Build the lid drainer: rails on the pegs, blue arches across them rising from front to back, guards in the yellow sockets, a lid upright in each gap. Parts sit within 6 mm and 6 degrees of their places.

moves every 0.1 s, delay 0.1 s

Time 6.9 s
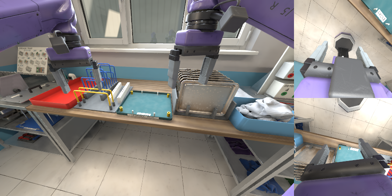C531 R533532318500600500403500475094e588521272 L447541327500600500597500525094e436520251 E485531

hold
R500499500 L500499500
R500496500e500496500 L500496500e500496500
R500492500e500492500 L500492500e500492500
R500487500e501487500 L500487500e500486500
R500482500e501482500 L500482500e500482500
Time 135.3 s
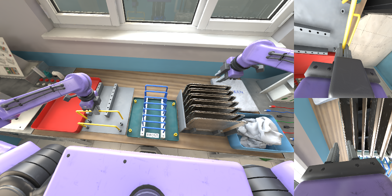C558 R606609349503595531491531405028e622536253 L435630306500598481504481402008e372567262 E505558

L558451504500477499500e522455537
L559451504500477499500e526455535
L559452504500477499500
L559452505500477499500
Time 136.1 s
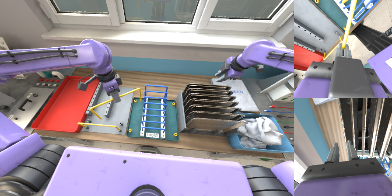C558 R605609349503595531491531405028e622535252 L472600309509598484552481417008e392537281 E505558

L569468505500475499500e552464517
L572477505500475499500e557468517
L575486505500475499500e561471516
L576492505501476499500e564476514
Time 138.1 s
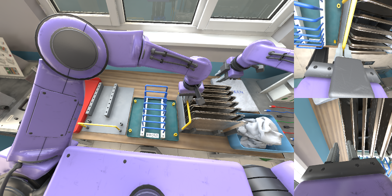C558 R605609349503595531491531405028e622536253 L555620314519598498598481491008e472531292 E505558

L499554500e506530518
L499542500e504525515
L499530500e502520512
L500519499
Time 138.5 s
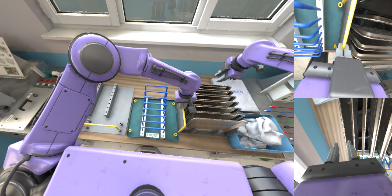C558 R605609349503595531491531405028e622536252 L555635314519598498598481491008e473539297 E505558

L500512499
L500508500
L500505500
L499503500
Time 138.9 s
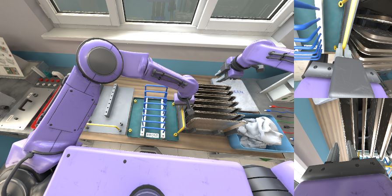C558 R605609349503595531491531405028e622536253 L555638314519598498598481491008e474541298 E505558

hold
hold
hold
L500509500e500509505
L500518500e499516509
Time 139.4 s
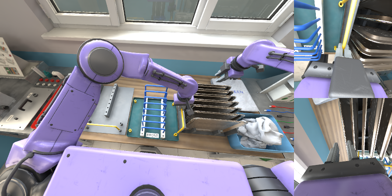C558 R605609349503595531491531405028e622536253 L554638314519598499598481491008e474542298 E505558

L500524500e499523512
L500523500499500500500e498523512
L500518500e499519509
L499514500e500512505
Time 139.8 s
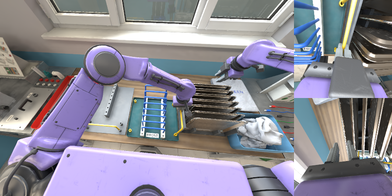C558 R605609349503595531491531405028e622535252 L555645314519598498598481491008e473549302 E505558

L499511500e500510504
L499510500e500510504
L500511500e499512505
L500511500e499513505
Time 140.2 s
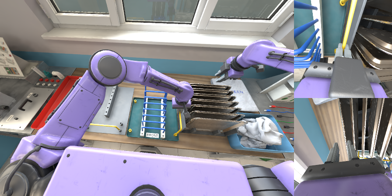C558 R605609349503595531491531405028e622536253 L554649314519598497598481491008e473552303 E505558

L500508500
hold
hold
hold
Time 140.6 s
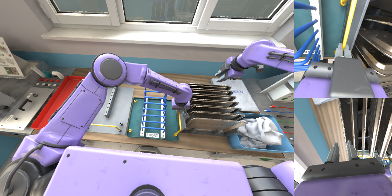C558 R605609349503595531491531405028e622535252 L554652315519598498598481491008e473555304 E505558

L500507499
L500514500
L500516500e503512502
L500512500500500500510e500511503
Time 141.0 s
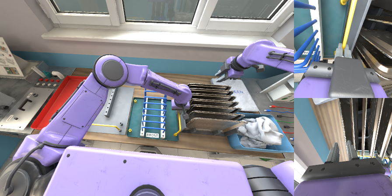C558 R605608349503595531491531405028e622536252 L555656314518598497598481491008e474557304 E505558

L499507500500500500508e499508503
L499503500e499505502
hold
L500498500
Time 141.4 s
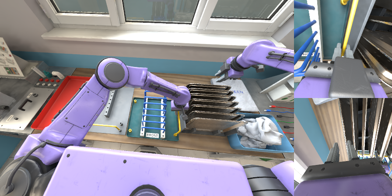C558 R605609349503595531491531405028e622536253 L554657315518598497598481491016e474559305 E505558

L498489500
L497476500
L496461500
L496449500e485470497
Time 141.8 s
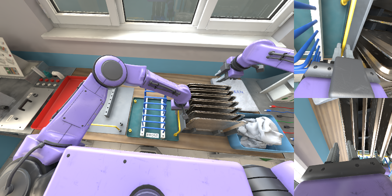C558 R605609349503595531491531405028e622536252 L554651315519598498598481491016e472555305 E505558

L490448498e480469498
L483453497500501500514e474470499
L475467496500507500500e469478503
L469480495499513499500
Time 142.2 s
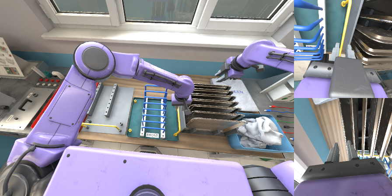C558 R605609349503595531491531405028e621536253 L549636314519598498598481490030e464545304 E505558

L457491492498519499500
L445497490498522499500e444499511
L435499488497524499500
L430500487497525498500
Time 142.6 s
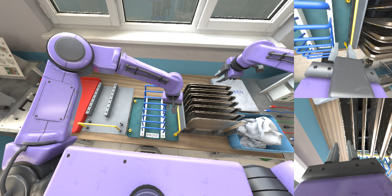C558 R605609349503595531491531405028e621536252 L534634311519598492593479469030e448543307 E505558

L429500487497525498500e429507501
L428500487497525499500e429509496
L429501487498525499500e430512492
L428501487498525499500e432513486
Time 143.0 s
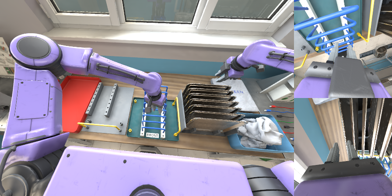C558 R606608349503595531491531405028e622536252 L512633308518597484581476446030e426545307 E505558

L428501487498525499500e433514481
L428501487497525499500e435515475
L428500487497526499500e437517470
L428500487497526499500e440518465
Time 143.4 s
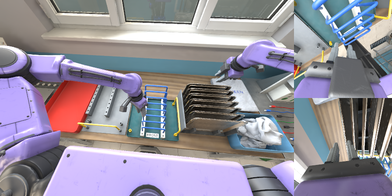C558 R606609349503595531491531405028e622536252 L489633304515596478562473427030e404550300 E505558

L428500487497525499500e443519460
L428501487497525499500e446520455
L428501487497525499500e450522451
L428501488498525499500e453525446
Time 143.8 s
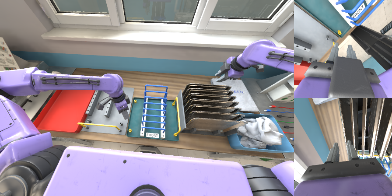C558 R606609349503595531491531405028e622536252 L466633300510595472540470413030e386557286 E505558

L428500488498525499500e460527444
L428501488498526499500e465533442
L430501488497526500500
L433501489497525500500
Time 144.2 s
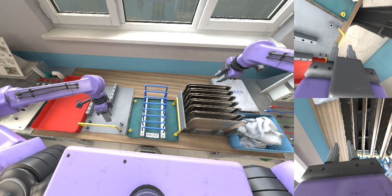C558 R606609349503595531491531405028e622536253 L444633296504595468514468406030e373567267 E505558

L445503491497522500500
L459506494498518500500
L470514495498512500500
L476521497
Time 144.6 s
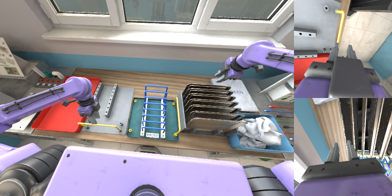C558 R606609349503595531491531405028e622536253 L429635294499594466494466406030e370575255 E505558

L482527497
L488528498500501501500
L494521499
hold
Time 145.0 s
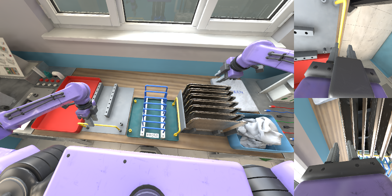C558 R606609349503595531491531405028e622536253 L424643293497594465492465407030e369577252 E505558

hold
hold
hold
hold
L500511499
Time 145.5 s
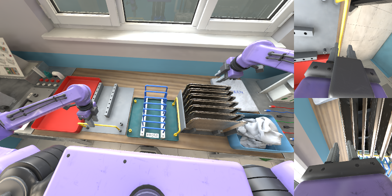C558 R605609349503595531491531405028e622536253 L424644293497594466492466406030e369577252 E505558

L501522498
L501530498
L501531498500501500490
L501523498
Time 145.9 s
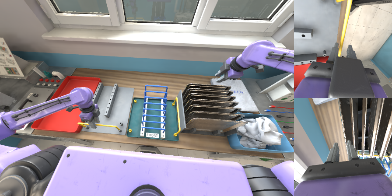C558 R605609349503595531491531405028e622536253 L424652293497594466492465407028e369576255 E505558

L501515499
hold
hold
hold
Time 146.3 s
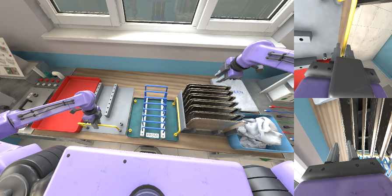C558 R606609349503595531491531405028e622536253 L425656293497594466491465407020e370576257 E505558

L500500499500500500480
hold
hold
hold
L500498500500500500500
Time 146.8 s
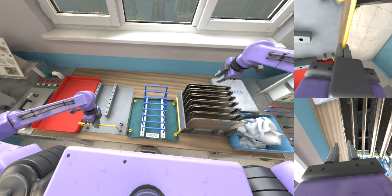C558 R606609349503595531491531405028e622536253 L425656292497594466491466407008e370576256 E505558

L500488500
L500475500
L500461500
L502454501
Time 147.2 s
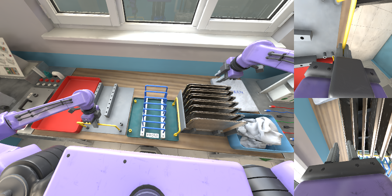C558 R606609349503595531491531405028e622536252 L425650292497594466491466406008e369577253 E505558

L505460502500497500500
L509471505500494500500
L512483506499490500500
L515490508499486500500
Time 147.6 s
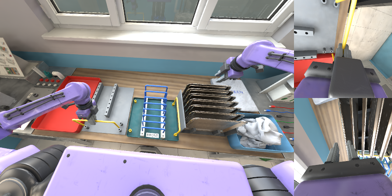C558 R606609349503595531491531405028e622536253 L427639294499594466496466406008e369576253 E505558

L519495510500482500500
L524496512500478500500
L527497514500476500500
L529497515500475500500
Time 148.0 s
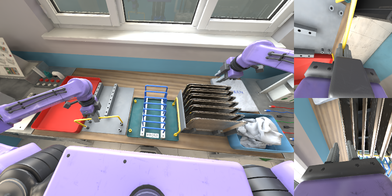C558 R606609349503595531491531405028e622536253 L434638297506594466517466408008e370573259 E505558

L530498515500475499500
L530498516501475499500
L529498516501474499500
L529497516501474500500
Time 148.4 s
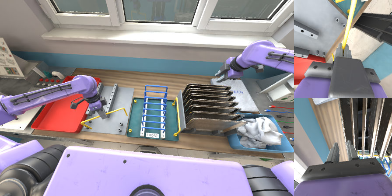C558 R605609349503595531491531405028e622536252 L443637302515594469541466416008e372568266 E505558

L530497516500474500500
L530497516500475500500
L530497517500475499500
L529497517500474499500
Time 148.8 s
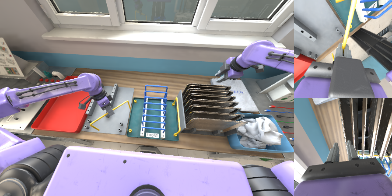C558 R605609349503595531491531405028e622536253 L453636307522594474563466431008e375564272 E505558

L529497517500474499500
L529497516500474500500e511492517
L529497517501475500500
L529497517501475500500
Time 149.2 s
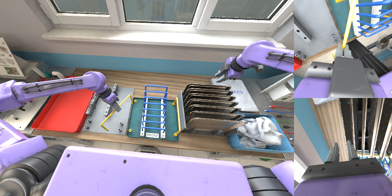C558 R606609349503595531491531405028e622536253 L462635313529594482580466451008e379561278 E505558

L529497517501475499500
L528497517500475499500
L526497516500476499500
L523497514500478500500
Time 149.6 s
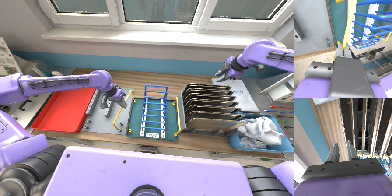C558 R606608349503595531491531405028e622535252 L471634318533594490591466475008e384556283 E505558

L518498511501482500500
L513500508501487500500
L508505505e504501506
L504509502500496500500
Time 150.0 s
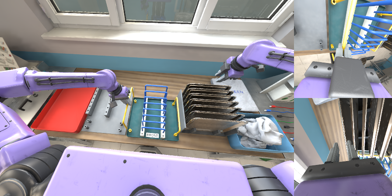C558 R605608349503595531491531405028e622535253 L476634321534594497594466491008e387554287 E505558

L502511501
L501510501
L500507500
L500505500
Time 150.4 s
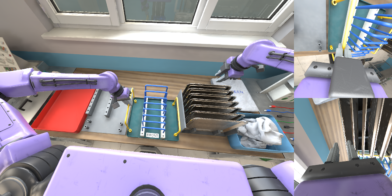C558 R606608349503595531491531405028e622535252 L476637321534594497594466492008e388555288 E505558

hold
hold
hold
hold
L500509500500501499500
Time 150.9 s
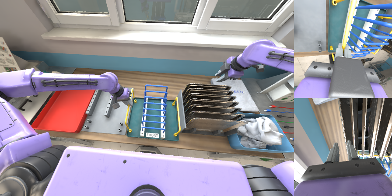C558 R606608349503595531491531405028e622535252 L476638321534594497594466492008e388555288 E505558

L501518501
L501524501500500498500
L501523502500500498500
L500518501
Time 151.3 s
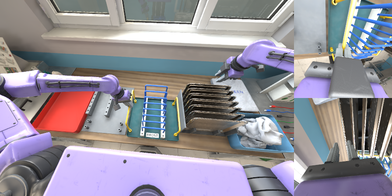C558 R605608349503595531491531405028e622535252 L477644322535593497593465491008e389558290 E505558

L500514501
L500511500
L500510500
L500511500
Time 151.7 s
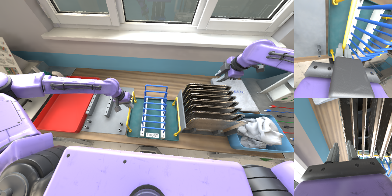C558 R606608349503595531491531405028e622536253 L477649322536593497593464491008e390559291 E505558

L500511500
L500509500
hold
hold
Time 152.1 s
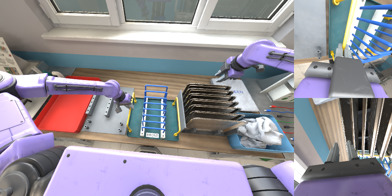C558 R606608349503595531491531405028e622535252 L477652322536593497593464491008e390560292 E505558

hold
hold
L500507500e499506501
L500513500
L500515500
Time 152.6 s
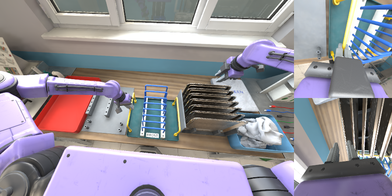C558 R605608349503595531491531405028e622535253 L477653322536593497593464491008e391561293 E505558

L500512500500500500514
L500507499
hold
hold
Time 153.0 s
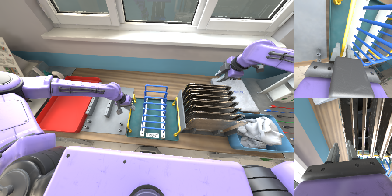C558 R605609349503595531491531405028e622536252 L477656322536593497593464491022e391563294 E505558

L499499500
L496490501
L493480501
L492467501
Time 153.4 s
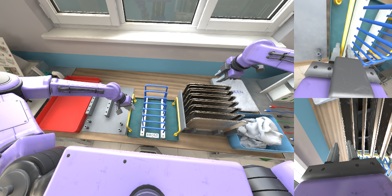C558 R605609349503595531491531405028e622535252 L476654322536593497593464491022e390562292 E505558

L492461500500500501540
L485463502500500503540e486489481
L475469504500500506540e487492481
L460475508500500510500e485494478
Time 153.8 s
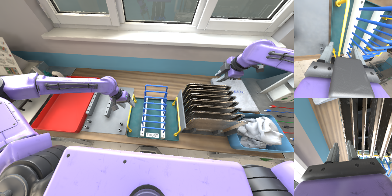C558 R605609349503595531491531405028e622536253 L471643323533594497594466491070e386558287 E505558

L447477510501500514500e482496474
L437477512501500516500e482496472
L433476512502500517500e484498472
L433476512501500517500e485499473
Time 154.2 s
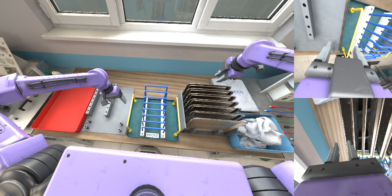C558 R606609349503595531491531405028e622536252 L454635326519598499598481491070e380557278 E505558

L437478511501500517500e488503478
L447481510501500514500e491502482
R500500500 L459486507501500511500e494501487
L474491505500500507500e497500493
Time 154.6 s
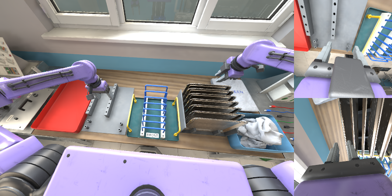C558 R606608349503595531491531405028e622536252 L436629329504600500599496491070e376557271 E505558

hold
hold
hold
hold
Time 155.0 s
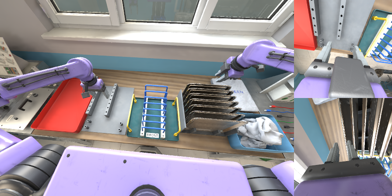C558 R605608349503595531491531405028e622535252 L433627330501600500600499491070e376557270 E505558

hold
B495500500
B483500500
B467500500
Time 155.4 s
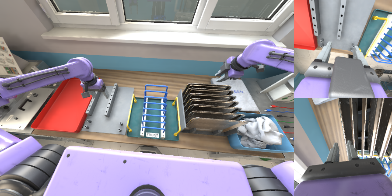C558 R605609348503595530491530405028e622535251 L433628329500600499600500491070e376557268 E505558

B457500500
B455500500
B464500500
B481500500
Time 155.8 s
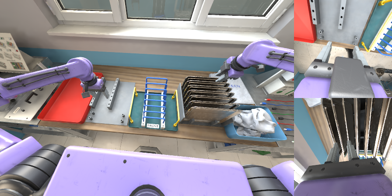C558 R606607349503595531491532405028e622536255 L433627331500600501600500491070e376558273 E505558

hold
hold
hold
hold
